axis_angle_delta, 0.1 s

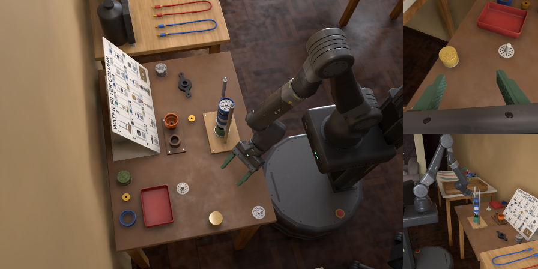R 529 99 162, 63 35 -69, 48 -87 0, 74. Base. Camera 768 539 1499, -11 -42 -90, -98 19 3

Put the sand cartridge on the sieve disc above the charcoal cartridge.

position: 2.7 3.7 -2.9; rotation: 0.00 0.01 1.00 5.5
base: 0.0 0.0 0.0
